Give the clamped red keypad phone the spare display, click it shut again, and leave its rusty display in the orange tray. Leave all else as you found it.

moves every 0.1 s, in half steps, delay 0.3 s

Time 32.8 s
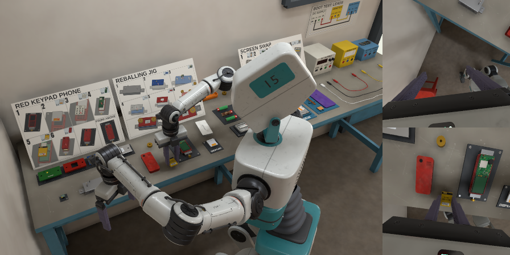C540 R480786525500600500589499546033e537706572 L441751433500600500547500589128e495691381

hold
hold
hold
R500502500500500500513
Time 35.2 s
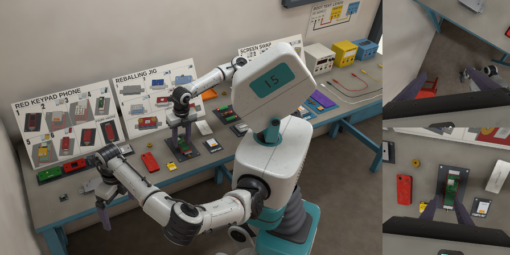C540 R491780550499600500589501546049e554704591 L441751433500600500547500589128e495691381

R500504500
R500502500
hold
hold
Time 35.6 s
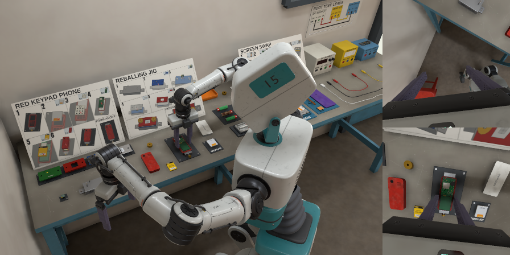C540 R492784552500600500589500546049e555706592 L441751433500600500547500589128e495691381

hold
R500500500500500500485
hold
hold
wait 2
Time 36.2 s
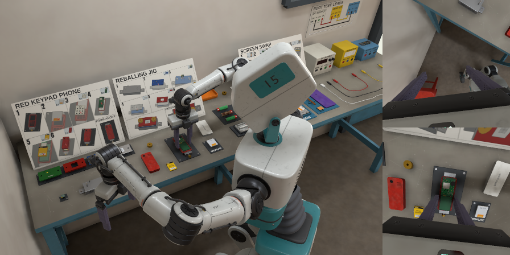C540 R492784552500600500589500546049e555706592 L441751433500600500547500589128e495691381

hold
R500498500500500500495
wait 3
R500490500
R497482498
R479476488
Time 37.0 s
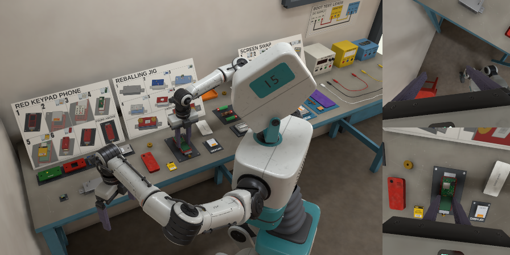C540 R492784552500600500589500546037e555706592 L441751433500600500547500589128e495691381

R456476477
R430486465
R415500456
R423524461
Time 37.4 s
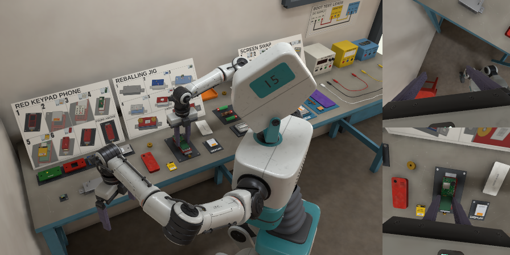C540 R490780551500600500589500546037e554705591 L441751433500600500547500589128e495691381

R441546471
R465554485
R484548496e489518491
R497532501
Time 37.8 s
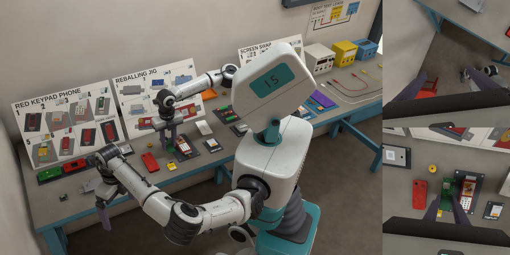C540 R474781543501600500589499546037e540708578 L441751433500600500547500589128e495691381

R502516501
R500506500
hold
R500500500
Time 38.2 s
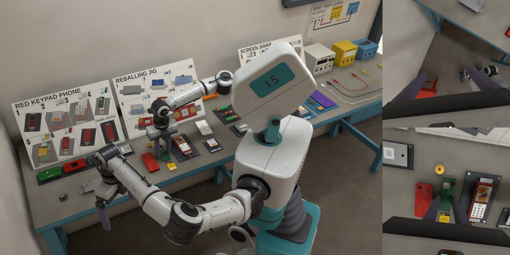C540 R470790541500600500589500546037e536712574 L441751433500600500547500588128e495691381

hold
R500500500500500500513
hold
hold
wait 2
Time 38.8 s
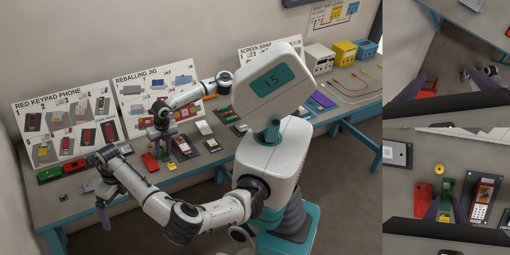C540 R470791541500600500589500546037e536713574 L441751433500600500547500589128e495691381

hold
R500498500
R500488500
R501472503
R507454511
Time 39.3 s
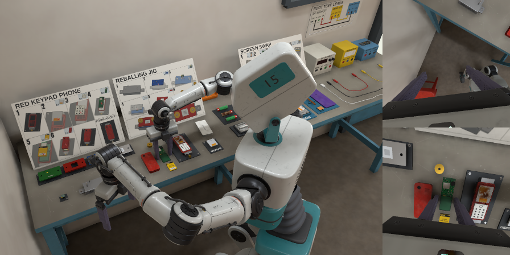C540 R470791541500600500589500546050e536713574 L441751433500600500547500589128e495691381

R519444523
R540456543
R558476563
R563494571
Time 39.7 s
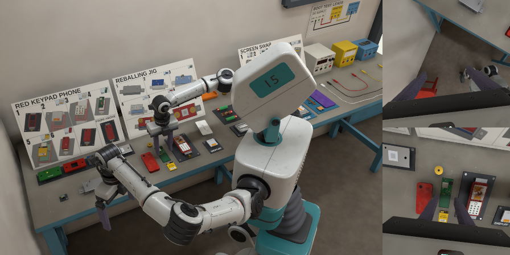C540 R471784543500600500589500545050e538710575 L441751433500600500547500589128e495691381

R557504562
R541518544e539504536
R525526528e523504520
R511524513
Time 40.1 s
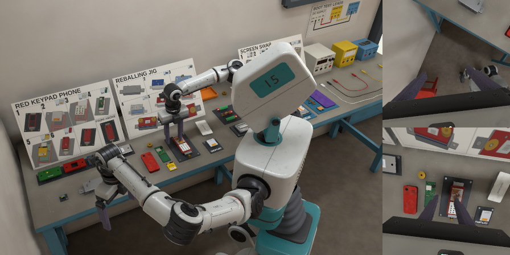C540 R483779556499600500589501546050e549706587 L441751433500600500547500588128e495691381

R502516504
R502510501
R500506500
hold
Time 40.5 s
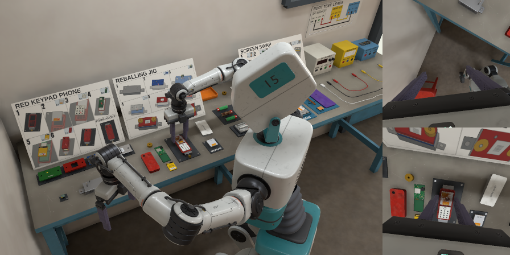C540 R488784561500600500589500546050e555707593 L441751433500600500547500589128e495691381

hold
hold
R500500500500500500484
hold
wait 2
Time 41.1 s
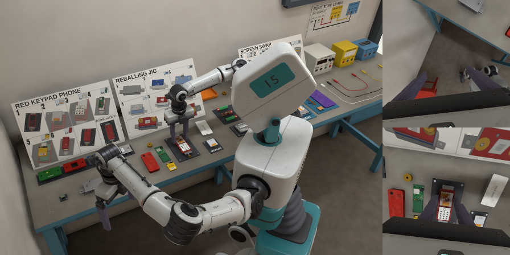C540 R488785561500600500589500546050e555708593 L441751433500600500547500589128e495691381

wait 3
R500500500500500500496
hold
hold
R500490500
R503480502
R515472513
R535470527
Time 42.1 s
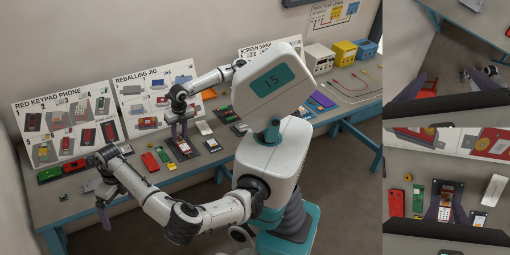C540 R488785561500600500589500546037e555708593 L441751433500600500547500589128e495691381

R557478546
R572490560
R580498566
R580500569e589508537
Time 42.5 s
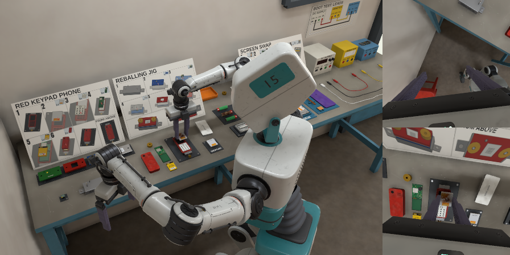C540 R491779564500600500589500546037e560706595 L441751433500600500547500589128e495691381

R577502571e589510530
R576500573e587516525
R573500574e586520519
R571500577
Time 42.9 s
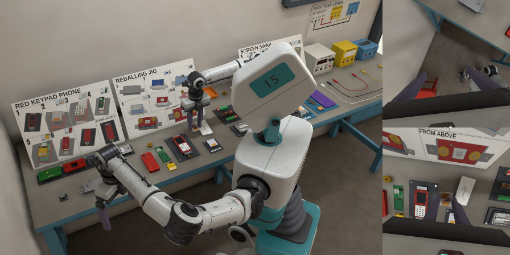C540 R508778578499600500589501546037e579707605 L441751433500600500547500589128e495691381

R566500582
R563500584
R556500587
R547500591
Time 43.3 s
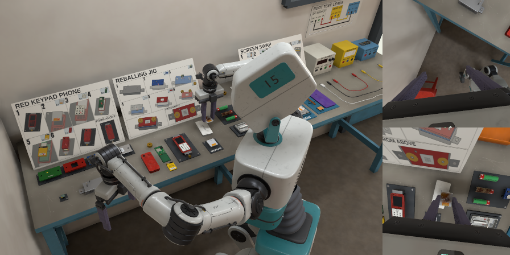C540 R524778594499600500589501546037e598712609 L441751433500600500547500589128e495691381

R535500596
R523500601e507502500
R508500603e486492501
R492500603e464486502
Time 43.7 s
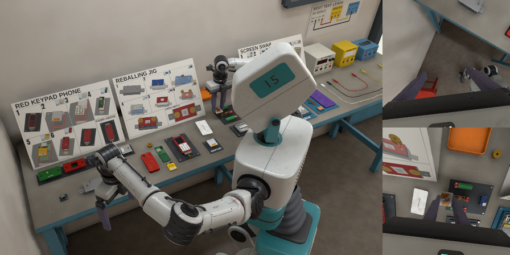C540 R536778613500600499589501546037e611718609 L441751433500600500547500589128e495691381

R476502602
R463500597
R455500587
R453502574
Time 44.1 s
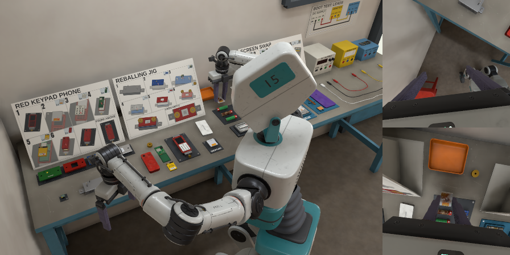C540 R539778635500600499589500546037e609717610 L441751433500600500547500589128e495691381

R462512554
R471522534
R483520518
R492514507
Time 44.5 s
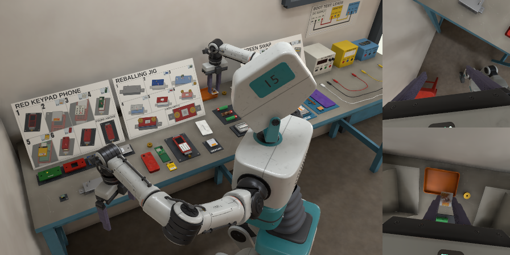C540 R531778654500600499589500546037e590716609 L441751433500600500547500589128e495691381

hold
hold
hold
R492508498
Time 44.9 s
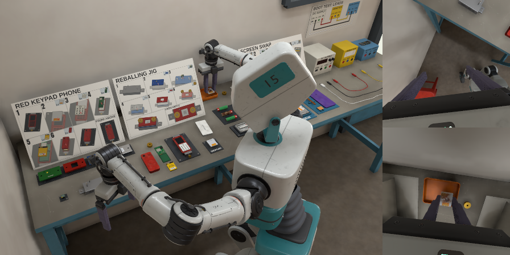C540 R527782659500600500589500546037e582718608 L441751433500600500547500589128e495691381

R485520494
R487530495
R492532498
R498524499
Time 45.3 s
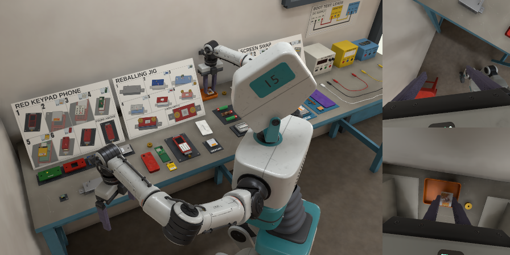C540 R526784659500600500589500546037e582718608 L441751433500600500547500589128e495691381

R500512500
R500504500
hold
hold
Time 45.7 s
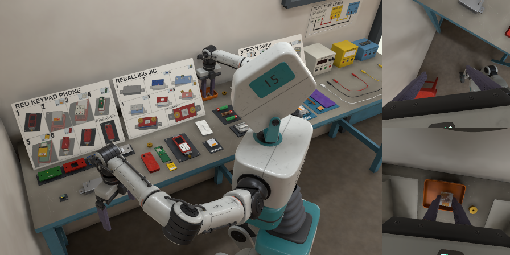C540 R525790658500600500589500546037e580720608 L441751433500600500547500589128e495691381

R500500500500498500510
hold
hold
hold
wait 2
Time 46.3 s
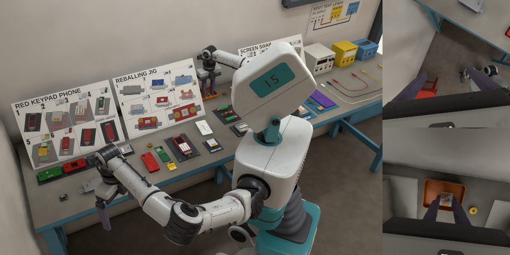C540 R525790658500600500589500546037e581721608 L441751433500600500547500589128e495691381

R500494500
R500484500
R503466495
R509448489
R524450474
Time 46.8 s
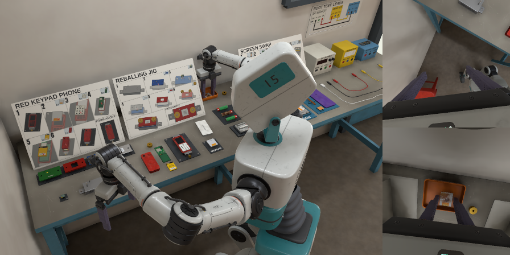C540 R525789658500600500589500546047e581721608 L441751433500600500547500589128e495691381

R542472450
R553490431e601492509
R549496418
R544498407
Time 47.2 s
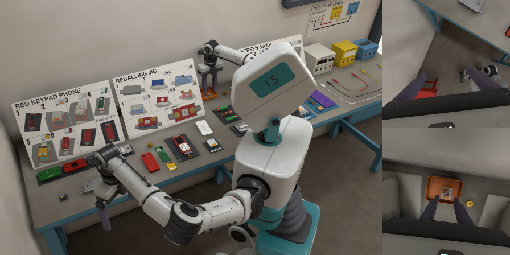C540 R527780655500600501589500546047e586716609 L441751433500600500547500589128e495691381

R535500403
R526502398
R516502396
R507500396497502498503
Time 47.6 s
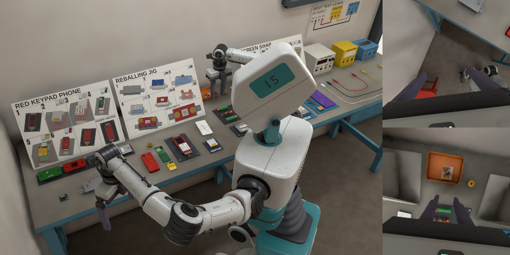C540 R537778638500600502589500546047e607717610 L441751433500600500547500589128e495691381

R498500395
R491502396e493488500
R482502395e478478501
R477500395
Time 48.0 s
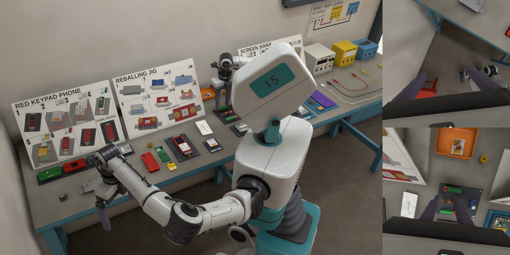C540 R541778613500600501589499546047e616720609 L441751433500600500547500589128e495691381

R473500397
R470502400
R466502398
R466502402e429466492
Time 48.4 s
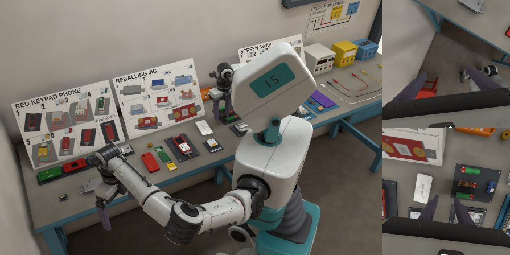C540 R538779594500600501589499545050e611716609 L441751433500600500547500589128e495691381

R466504411e429466487
R469510425e435474486
R477522448
R486528469
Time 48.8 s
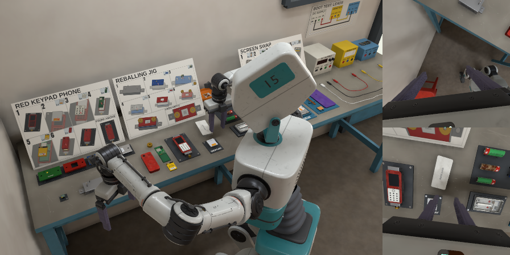C540 R531779572501600501589499545050e597710608 L441751433500600500547500589128e495691381

R494522487
R498514496
R500508500
hold
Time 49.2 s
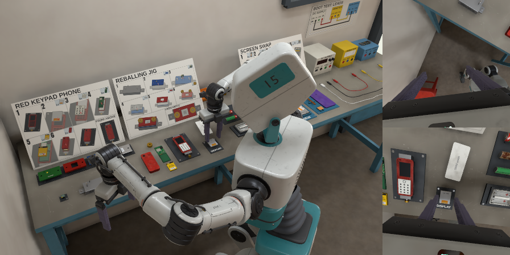C540 R526783560501600501589499545050e584707606 L441751433500600500547500589128e495691381

hold
R500510500
R500518500
R500516500500498500500
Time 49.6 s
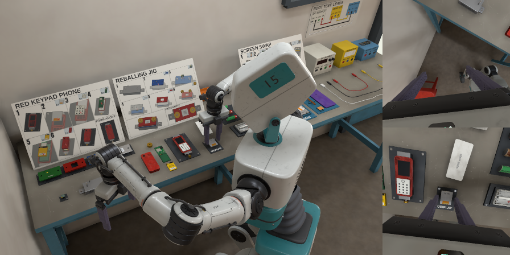C540 R526785560501600500589499545050e584707606 L441751433500600500547500589128e495691381

hold
hold
R499500502500500500484
hold
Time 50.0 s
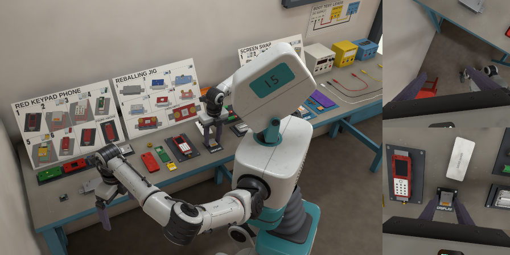C540 R526788560500600500589500546050e584708606 L441751433500600500547500589128e495691381

hold
hold
hold
hold
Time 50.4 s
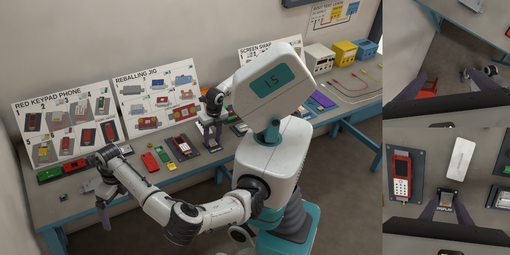C540 R526788560500600500589500546050e584708606 L441751433500600500547500589128e495691381

hold
R501500498500500500496
hold
R500500500
hold
R500498500
